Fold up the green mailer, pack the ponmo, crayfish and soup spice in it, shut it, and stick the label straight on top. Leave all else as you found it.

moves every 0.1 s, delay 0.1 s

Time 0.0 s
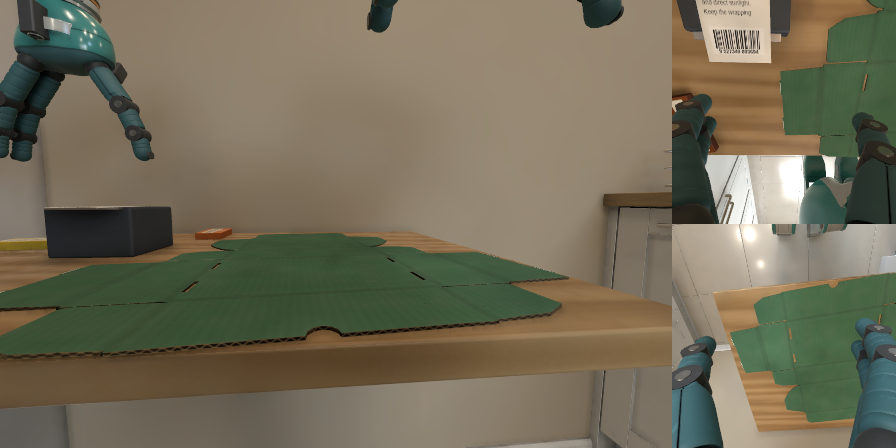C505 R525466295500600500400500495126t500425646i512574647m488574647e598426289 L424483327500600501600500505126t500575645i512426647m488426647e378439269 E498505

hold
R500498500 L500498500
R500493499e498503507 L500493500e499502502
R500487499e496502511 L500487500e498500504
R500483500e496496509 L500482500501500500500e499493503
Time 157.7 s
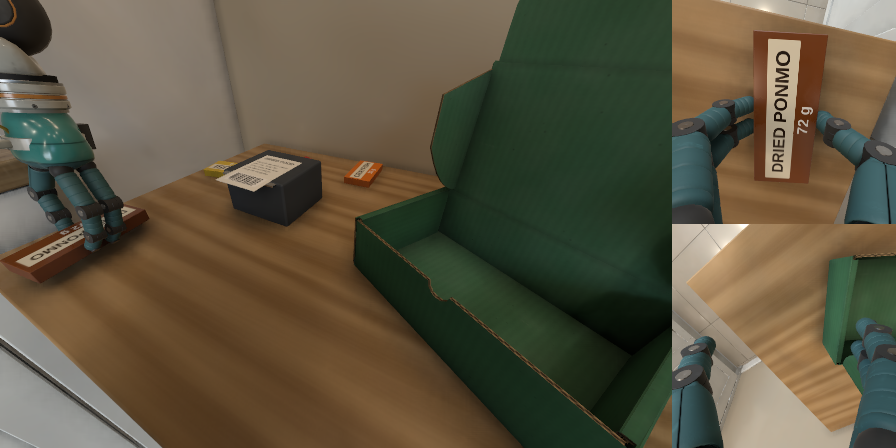C535 R562523251497600504448495585126t500425646i512574647m488574646e609462189 L414549320494598484406500533052t500536645i512467647m488467646e392426304 E546535

L501457500
L500468500
L500486500
hold
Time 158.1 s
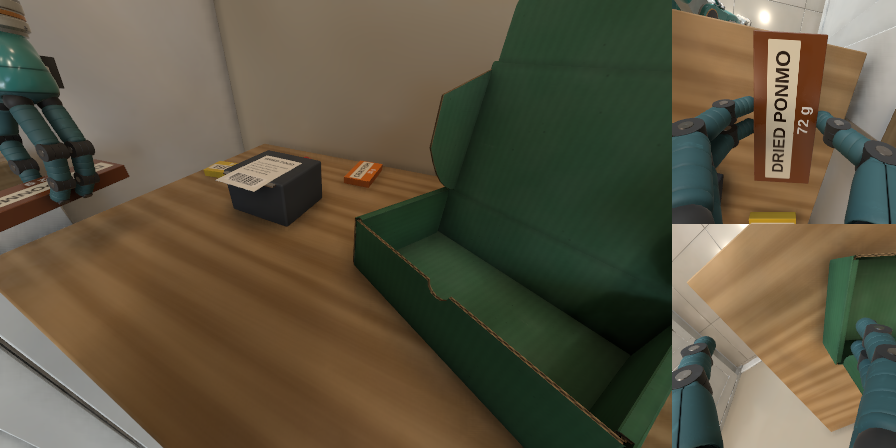C535 R562523251498600504448495585126t500425646i512574647m488574646e608462189 L414532321494598484406500533052t500536645i512467647m488467646e391416292 E546535

hold
L504501499
L523500495500496500500
L543499492500491500500e500510514
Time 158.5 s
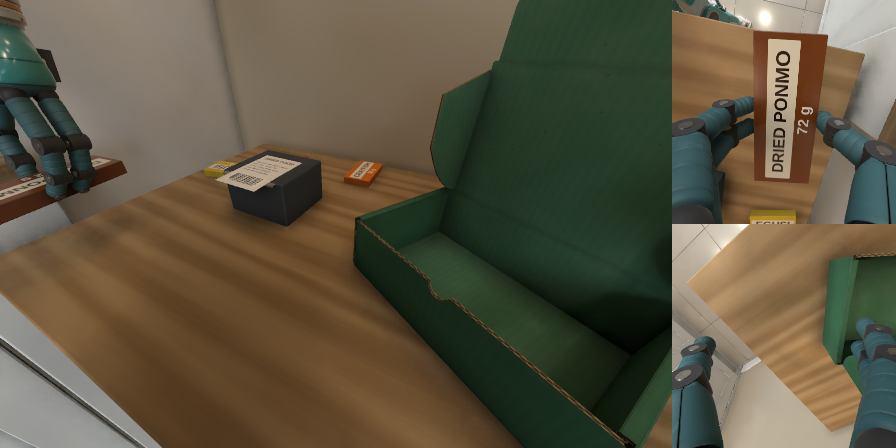C535 R562523251497600504448495585126t500425646i512574647m488574646e609462189 L416532320494598483405500533052t500536645i512467647m488467646e392416293 E546535

L551499491500489501500
L552500490500489500500
L552500489500489500500
L553499490500489500500
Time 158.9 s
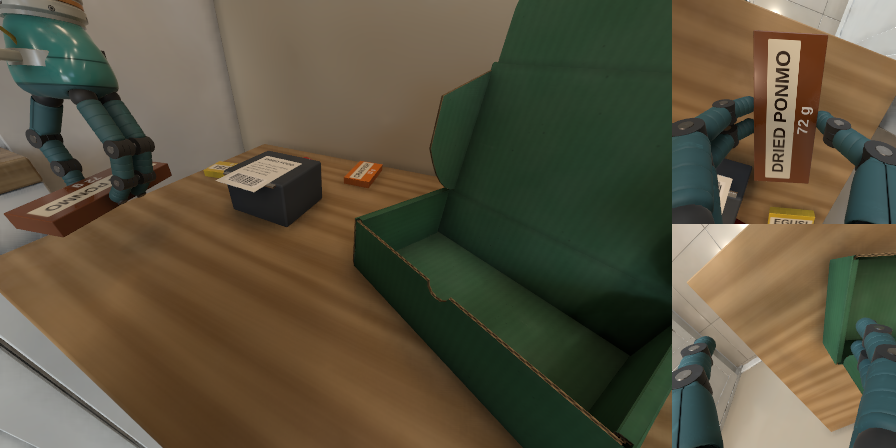C535 R562524251497600504448495585126t500425646i512574647m488574646e608462189 L439532316497598483401499517052t500536645i512467647m488467646e393424303 E546535

L553500491500488500500
L552500491500488500500
L552500490500489500500
L553500490500489500500
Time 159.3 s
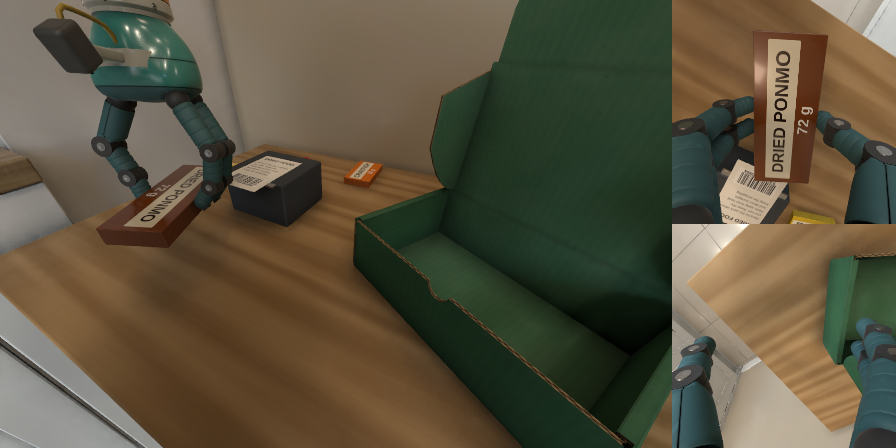C535 R562524251498600504448495585126t500425646i512574647m488574646e608462189 L460532312499598483400499502052t500536645i512467647m488467646e395438316 E546535

L553500491500488500500
L553499491500488500500e541548530
L553499490500489499500e549540524
L553500489500489499500
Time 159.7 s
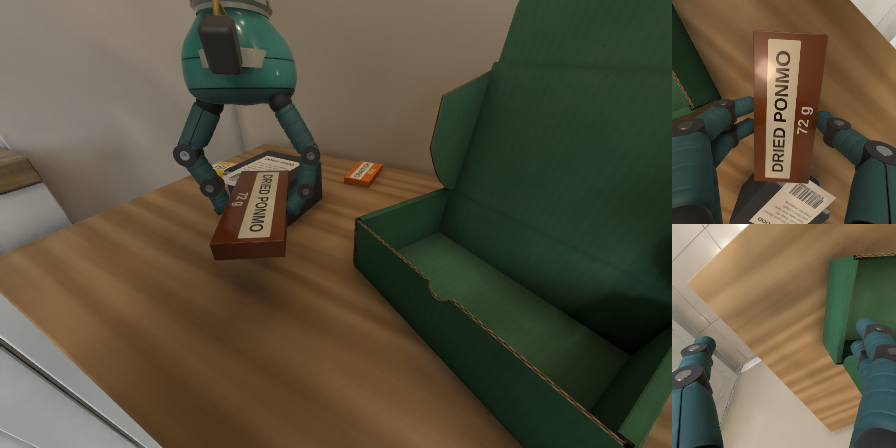C535 R562524251498600504448495585126t500425646i512574647m488574646e608462189 L486531308502598483402499483052t500536645i512467647m488467646e415466333 E546535

L553500489500489500500
L553500490501489500500
L553500491501489500500
L552500490500489499500
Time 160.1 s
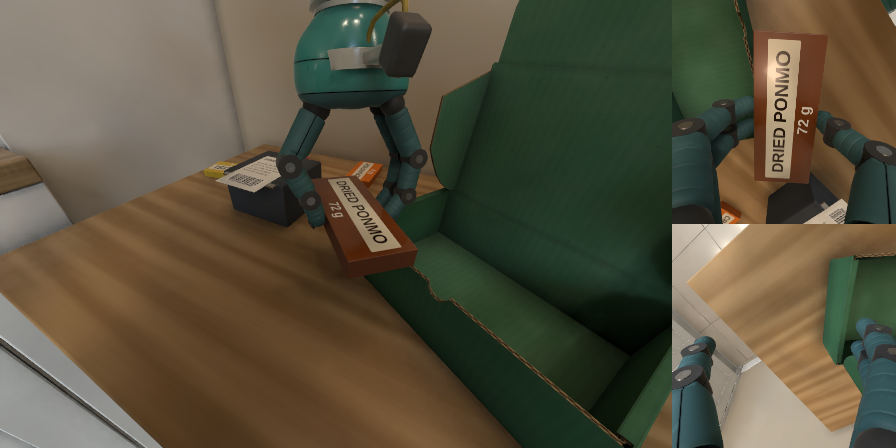C535 R562524251498600504448495585126t500425646i512574647m488574646e608462189 L507532304505598483405499468052t500536645i512467647m488467646e434476338 E546535

L553499489500489499500
L551501490500489500500
L541512492500491500500
L528525495500494499500
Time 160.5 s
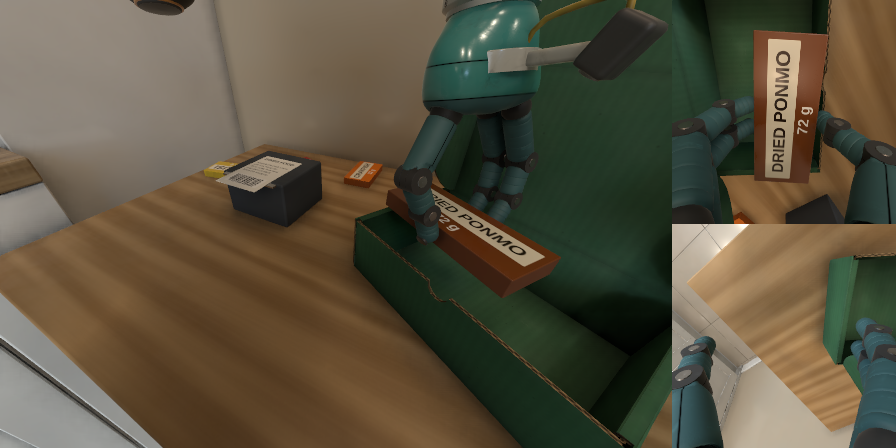C535 R562524251498600504448495585126t500425646i512574647m488574646e608462189 L530532299507598484412499453052t500536645i512467647m488467646e457482337 E546535

L514538498
L504546499500499499500
L500540499
L499527500e497510498
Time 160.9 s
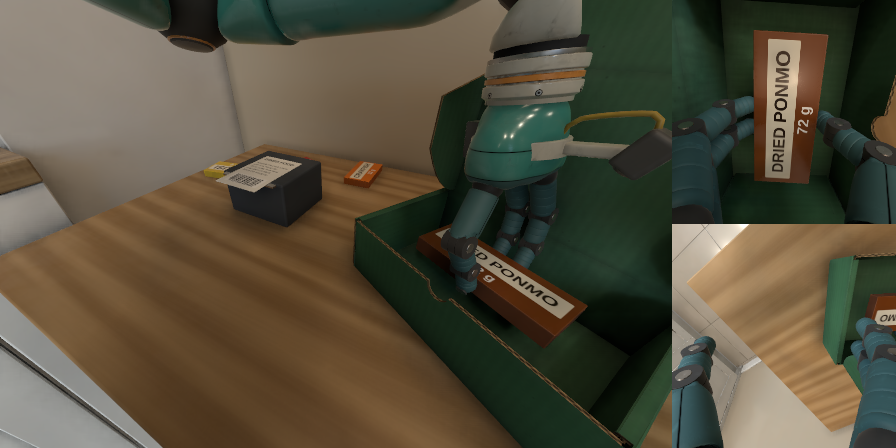C535 R562524251497600504448495585126t500425646i512574647m488574646e608462189 L538547298508598485415499448052t500536645i512467647m488467646e463491333 E546535

L499513500
L499504500
hold
hold
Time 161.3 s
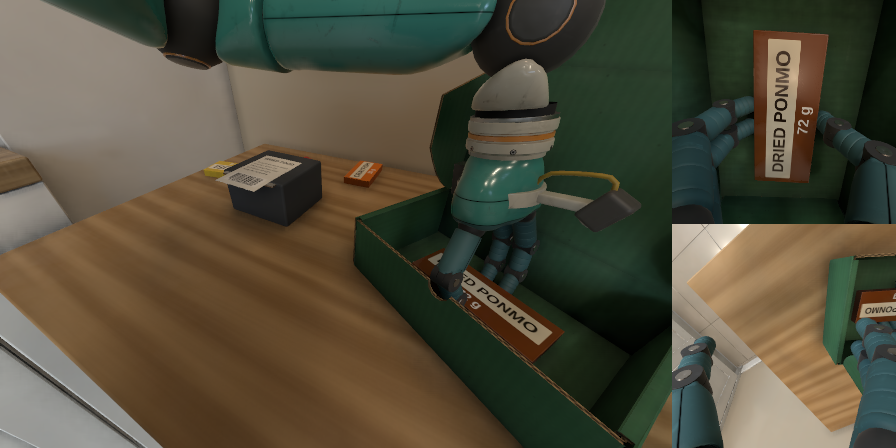C535 R562523251497600504448495585126t500425646i512574647m488574646e608462189 L538554298509598485415500448052t500537645i512467647m488467646e463493332 E546535

Lt500492499i500507498m500506499
Lt500497500i500502500m500502500
Lt500501500i500499500m500499500
Lt500502500i500498500m500498500
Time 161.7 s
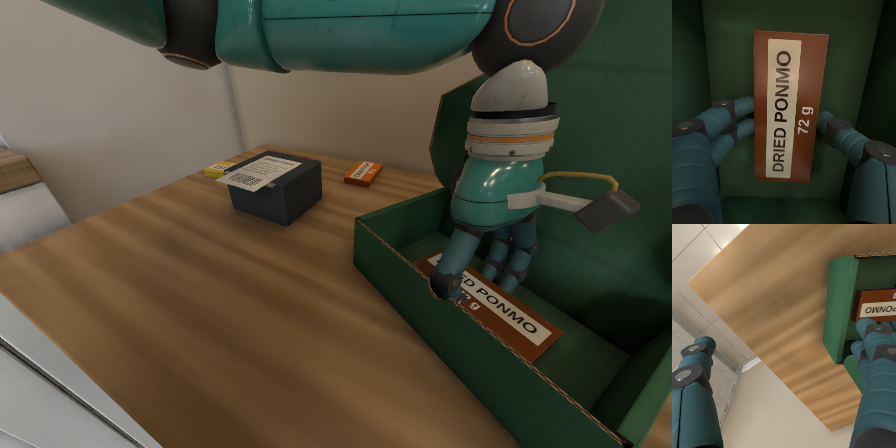C535 R562523251497600504448495585126t500425646i512574647m488574646e608462189 L538554298509598485415500448054t500538645i512467647m488467646e463493332 E546535

Lt500503500i500496500m500496500
Lt500503500i500495500m500495500
Lt500506500i500492500m500490501
Lt500504500m500489501
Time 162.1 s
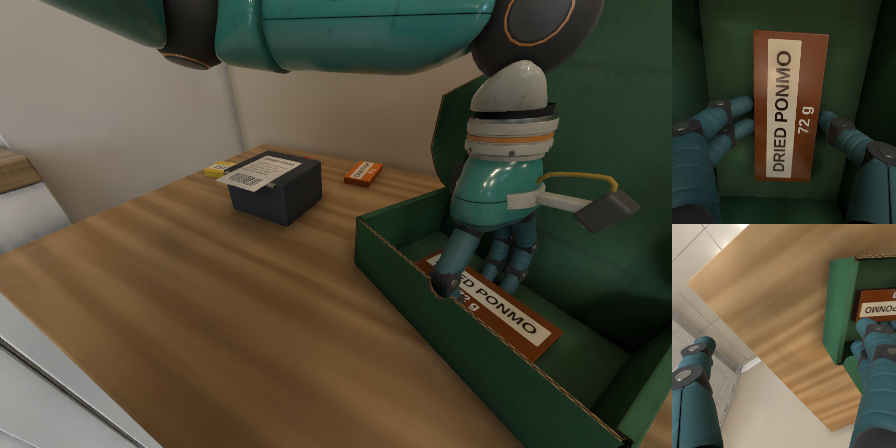C535 R562523251497600504448495585126t500425646i512574647m488574646e608462189 L538554298509598485415500448063t500542645i512461647m488463646e463493332 E546535

Lt500502500m500489501
Lm500491501
L501501501m500493500
hold
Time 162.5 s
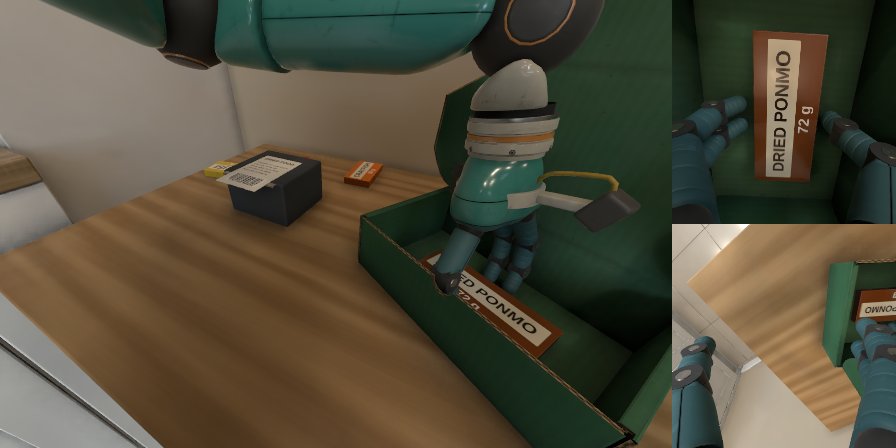C535 R562523251497600504448495585126t500425646i512574647m488574646e608462189 L538554298509598485415500448070t500544645i512457647m488456647e463493332 E546535

Lm500495500
hold
Lm500497501
L500497500t500505500i500495500m500493500
L501479500t500512500i500490500m500487500
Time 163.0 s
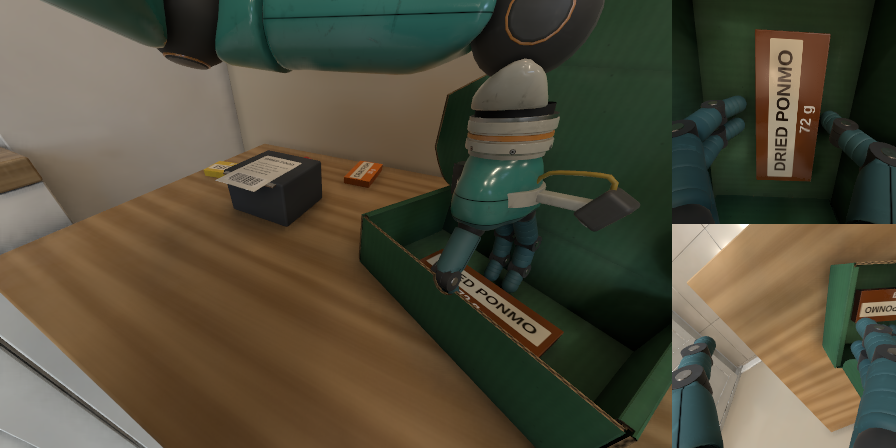C535 R562523251497600504448495585126t500425646i512574647m488574646e608462189 L538554298509598485415500448071t500544645i512457647m488454647e463493332 E546535

L501460500t500513500m500492500
L498453501501501500500t500508500m500498500
L493457501501502500500t500501500m500503500
L479470501501505501500t500498500
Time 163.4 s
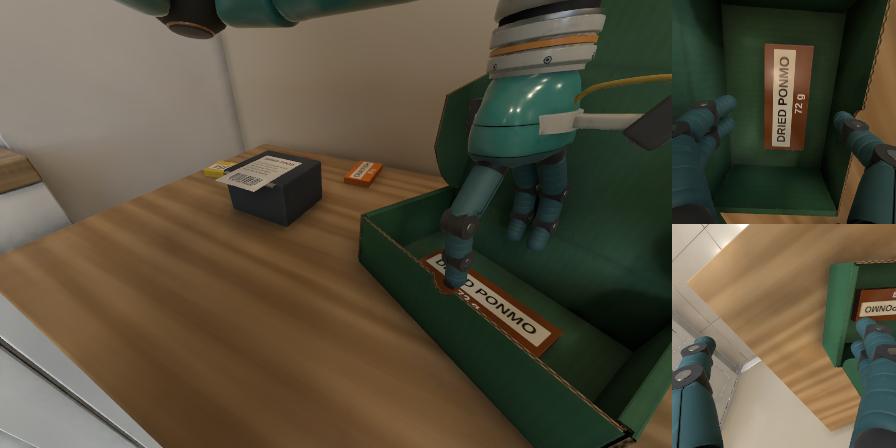C535 R562523251497600504448495585126t500425646i512574647m488574646e608462189 L538538298509599486414501448092t500556645i512448647m488445647e463487334 E546535

L465485502501509501500
L457495505501511500500
L456498510502512500500
L461499521502512501500
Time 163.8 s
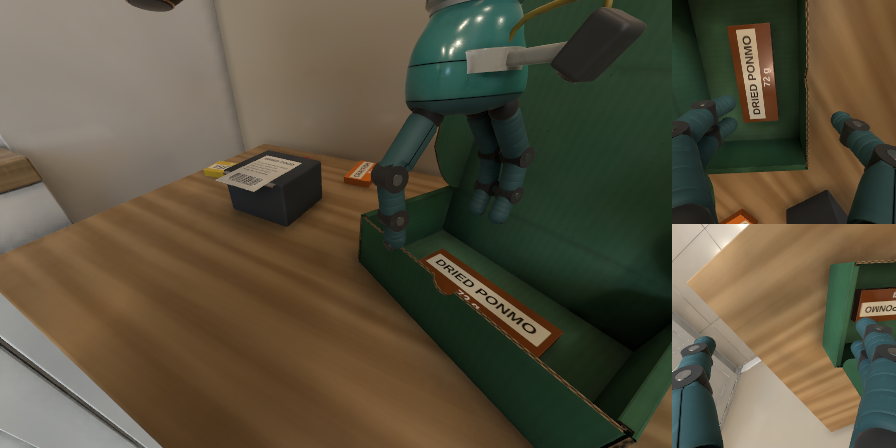C535 R562523251497600504448495585126t500425646i512574647m488574646e609462189 L520531301507599487407502463090t500554645i512448647m488447647e448479338 E546535

L467500531502512501500
L473501538502512501500
L477501542502513500500
L486501544502513500500
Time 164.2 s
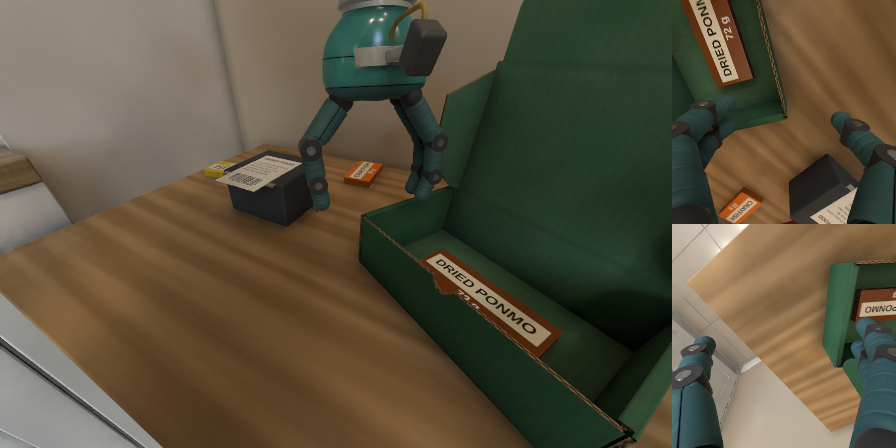C535 R562523251497600504448495585126t500425646i512574647m488574646e608462189 L507531317504599489402502481089t500554645i512448647m488447647e431473338 E546535

L495501547503512500500
L504501548503512500500
L508502549503513501500e511498502
L509502550503513501500
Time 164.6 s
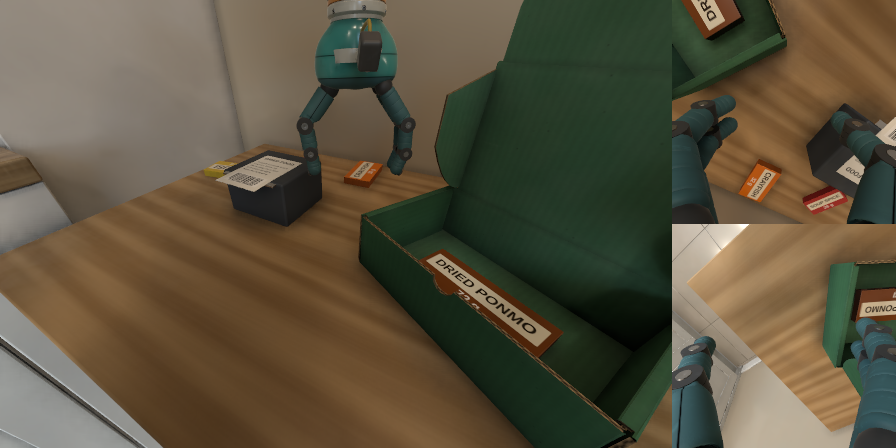C535 R562523251498600504448495585126t500425646i512574647m488574646e608462189 L507532338502600492400502500089t500554645i512448647m488447647e431472338 E546535

L510501550503513500500
L510502549503513500500
L509502549503512500500
L509502550503512500500
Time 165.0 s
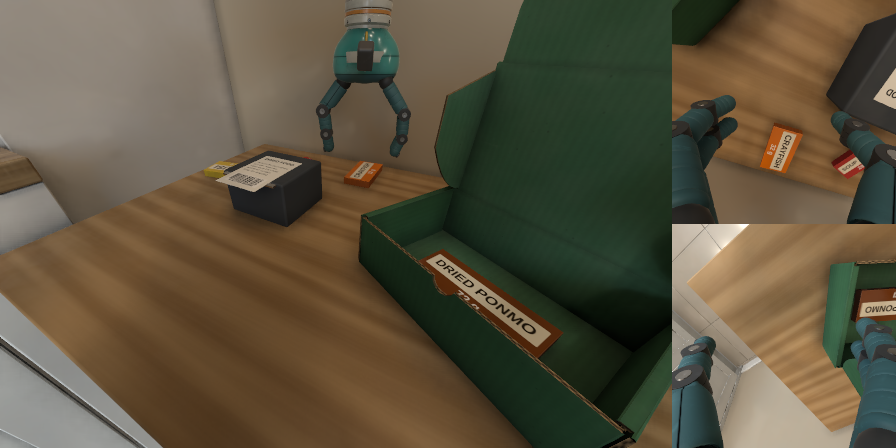C535 R562524251498600504448495585126t500425646i512574647m488574646e608462189 L510533360500600495402501519089t500554645i512448647m488447647e440473339 E546535

L510502550504513499500
L510501550504513499500
L509501547503511500500
L506501529502507500500
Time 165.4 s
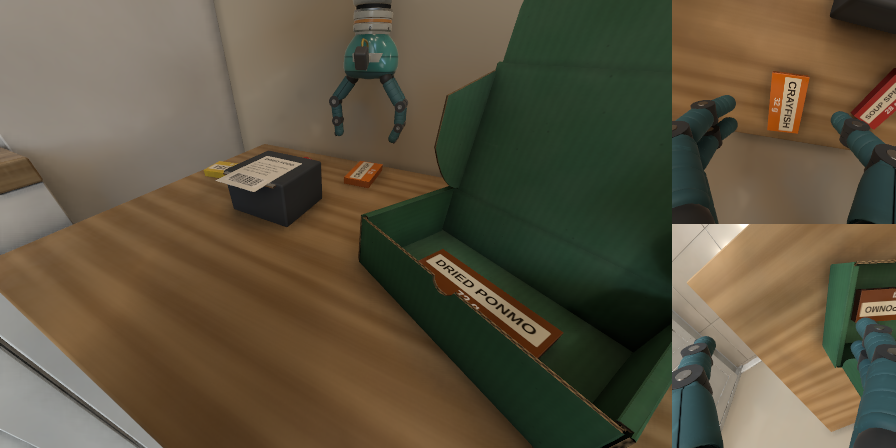C535 R562524251498600504448495585126t500425646i512574647m488574646e608462189 L514533381500600498407501537089t500554645i512448647m488447647e454474338 E546535

L502501510502503500500
hold
hold
L500517498t500497500i500504500m500504500
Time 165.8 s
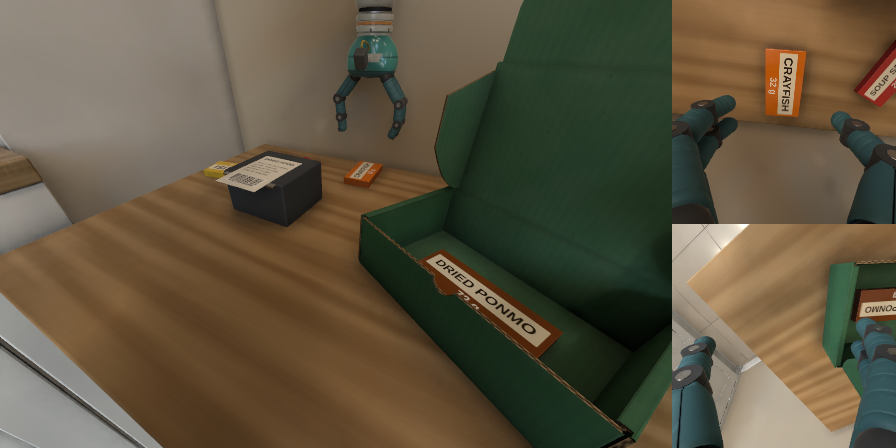C535 R562524251498600504448495585126t500425646i512574647m488574646e608462189 L514534384500600500408500539089t500554645i512448647m488447647e456474338 E546535

L500534497500501500500t500490500i500505500m500511500
L500539497500502500500t500490500i500505500m500510500
L500534498i500505500m500505500e502513498
L500530498500501500500t500501500i500505500m500503500
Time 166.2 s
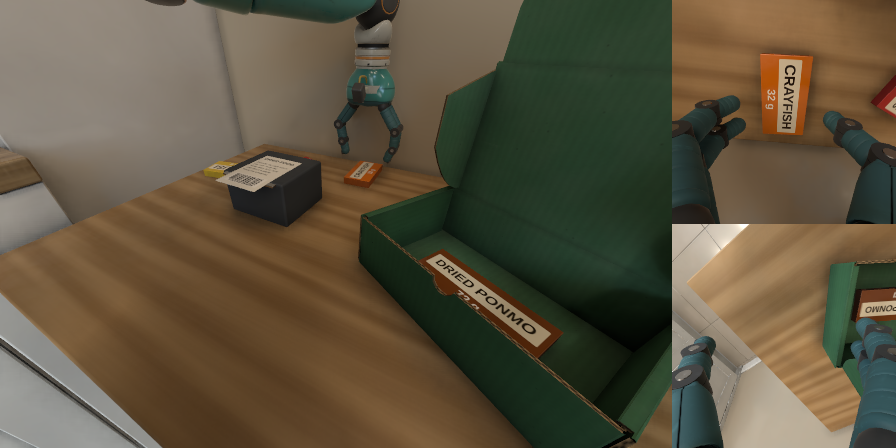C535 R562523251497600504448495585126t500425646i512574647m488574646e608462189 L514549383500600500409500541073t500545645i512453647m488456647e456480337 E546535

L500525499t500502500i500505500m500501500
L500514500t500501500
Lt500501500i500501500m500501500
Lt500496500i500503500m500504500
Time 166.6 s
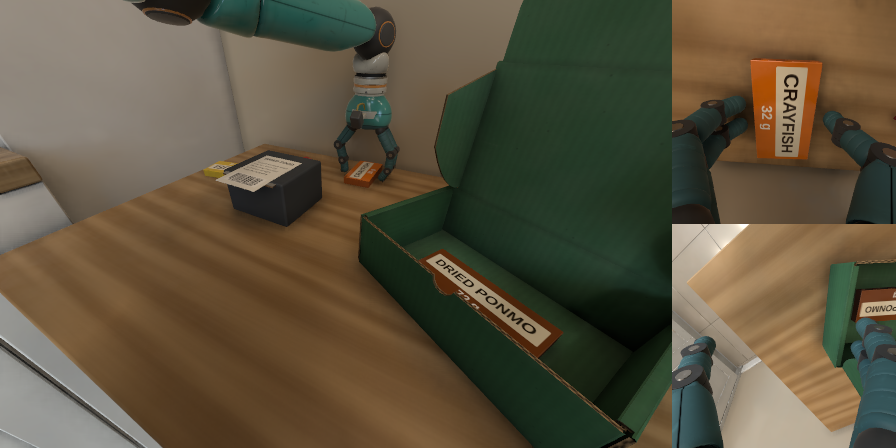C535 R562523251497600504448495585126t500425646i512574647m488574646e608462189 L514556383500600500409500541072t500546646i512457647m488457647e457484336 E546535

Lt500497500i500501500m500501500
Lt500496500i500503500m500503500
Lt500499500i500499500m500499500
hold
L501499500m500498500
hold
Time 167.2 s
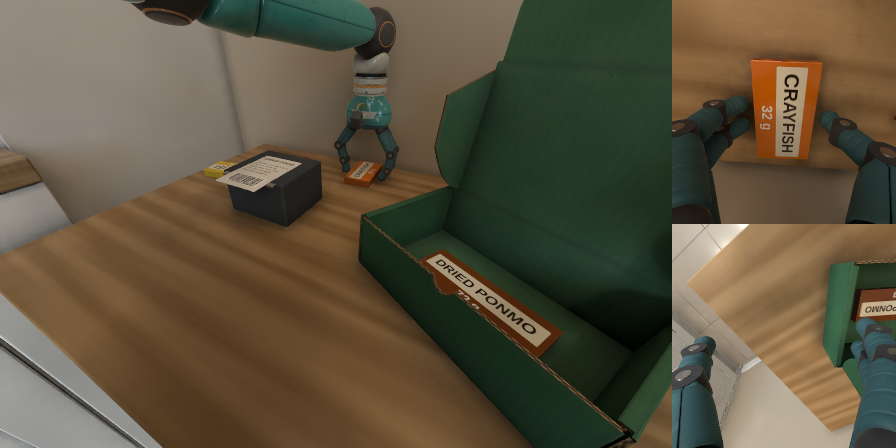C535 R562523251497600504448495585126t500425646i512574647m488574646e608462189 L514555383500600500409500541067t500543646i512458647m488459647e457483336 E546535

hold
hold
Lt500495500i500505500m500505500
hold
Lt500495500i500505500m500505500
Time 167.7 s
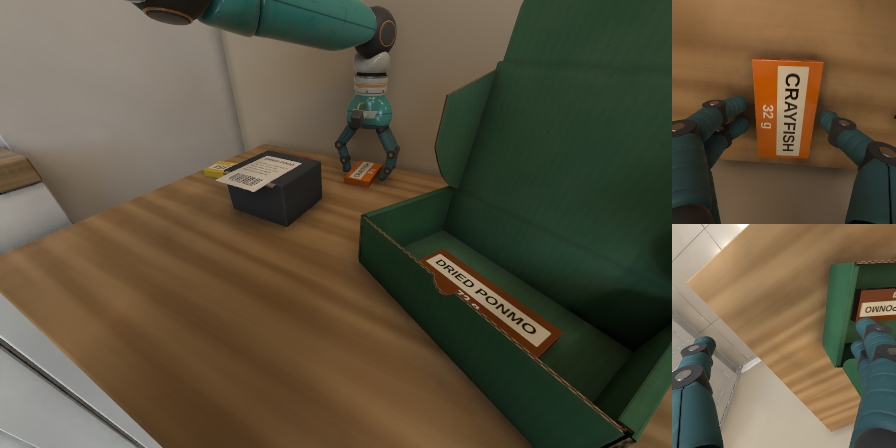C535 R562523251497600504448495585126t500425646i512574647m488574646e608462189 L514555383500600500409500541064t500541646i512460647m488460647e457483336 E546535

Lt500495500i500505500m500505500
Lt500495500i500505500m500505500
Lt500495500i500505500m500505500
Lt500495500i500505500m500505500
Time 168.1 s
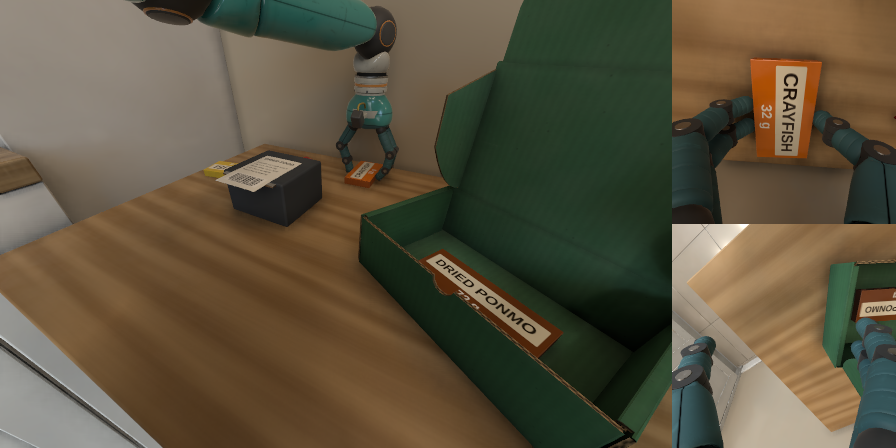C535 R562523251497600504448495585126t500425646i512574647m488574646e608462189 L514555383500600500409500541052t500535646i512466647m488466647e457483336 E546535

Lt500498500i500501500m500501500
Lt500494498i500504499m500504499
Lt500489498i500507499m500507499
Lt500488497i500509498m500509498
Li500510498m500510498
hold
Lt500489498
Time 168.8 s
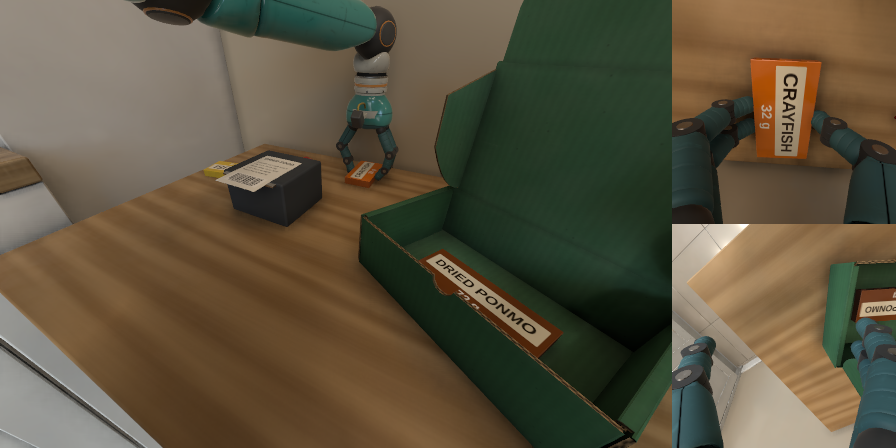C535 R562523251497600504448495585126t500425646i512574647m488574646e608462189 L514555383500600500409500541049t500533645i512467646m488467646e457483336 E546535

hold
L500495500
L500487500
L500476500
L499466500
L500458500
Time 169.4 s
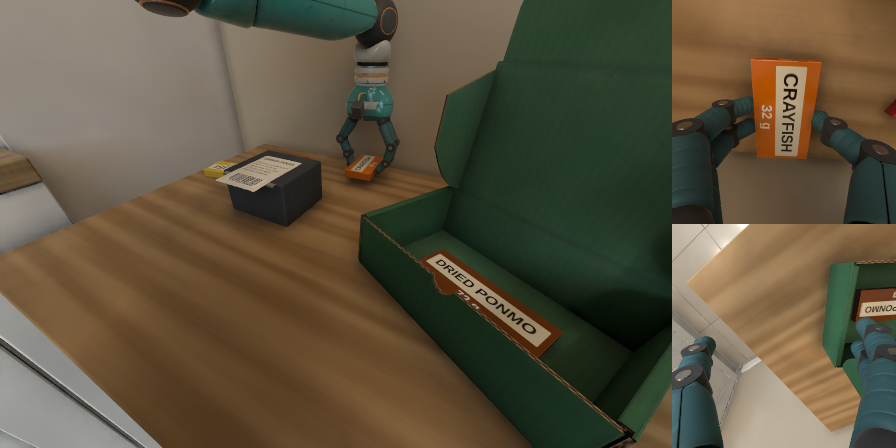C535 R562523251497600504448495585126t500425646i512574647m488574646e608462189 L514550383500600500409500541049t500533645i512467646m488467646e456481337 E546535

L500456500
L500466500
L499484500
L500497500
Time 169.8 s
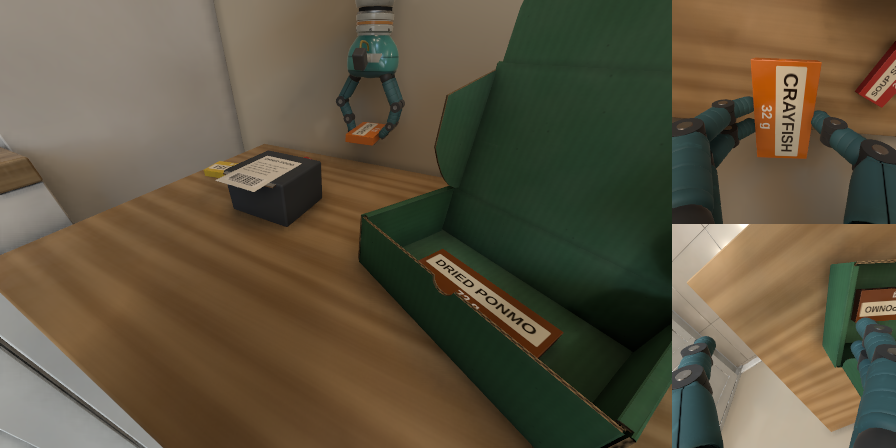C535 R562523251497600504448495585126t500425646i512574647m488574646e608462189 L514532383500600500409500541049t500533645i512467646m488467646e454473339 E546535

hold
hold
L497500477500494500500e481498502
L493500454500488500500e465498502
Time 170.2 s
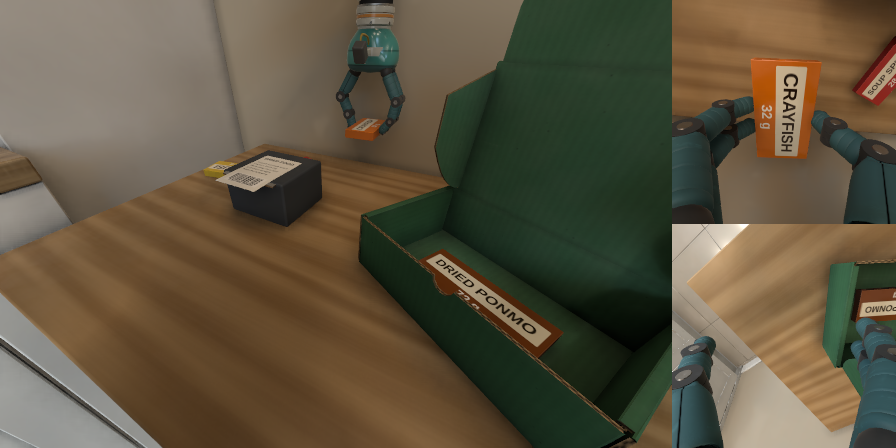C535 R562523251497600504448495585126t500425646i512574647m488574646e608462189 L514531382500600500408500540049t500533645i512467646m488467646e451472339 E546535

L490500445500485500500e465498501
L492499445500485500500
L492501445499486500500
L493500445499485500500
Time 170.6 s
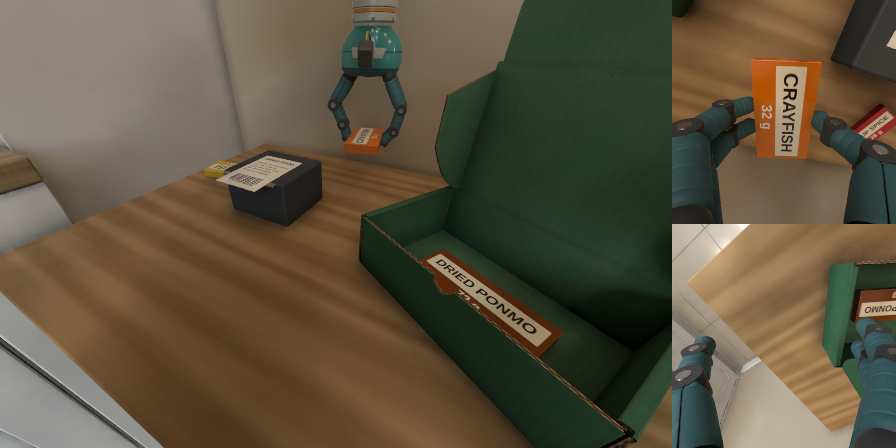C535 R562523251497600504448495585126t500425646i512574647m488574646e609462189 L511531358500600501402500520049t500533645i512467646m488467646e438472339 E546535

L492499445499485500500
L492499446499486500500
L494500446499486500500
L498500447499485501500
